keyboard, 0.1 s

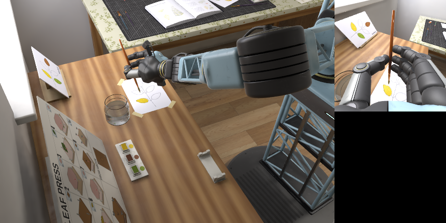R -124 774 994, -67 42 61, 67 0 74, 4, tips 0 -14 176, 30 13 177, 0 13 177, -30 13 178. Camera 910, 1 71 70, 100 -1 0

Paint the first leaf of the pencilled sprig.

> x4
